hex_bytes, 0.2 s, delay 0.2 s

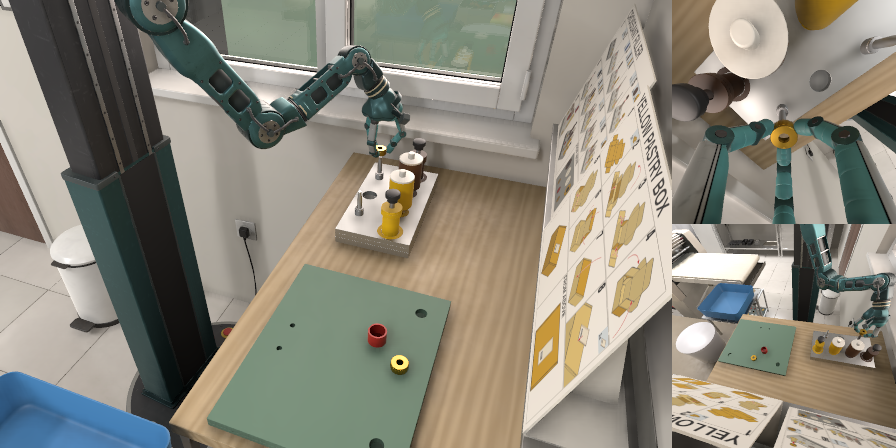R 109 674 1185, 0 100 -1, -100 0 -2, 28, tips 0 -22 152, 20 11 152, -19 11 152. Base. Camera 810, 0 61 79, 100 1 0

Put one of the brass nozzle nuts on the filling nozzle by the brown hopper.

800800800800800800E97800800800800800800800800800800800800
